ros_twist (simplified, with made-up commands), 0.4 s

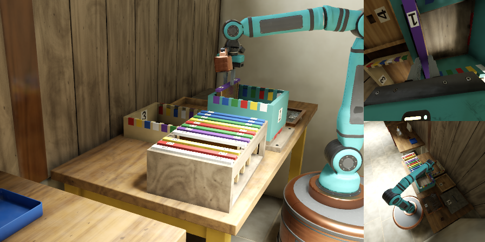R 604 14 226, 0 0 -100, -92 38 0, 19. Camera 674 1708 609, 7 -94 -32, -100 -9 3

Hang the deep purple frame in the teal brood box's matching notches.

twist: {linear: {x: -0.001, y: -0.001, z: -0.018}, angular: {x: 0.00, y: 0.00, z: 0.00}}
gripper: {position: 0.000}
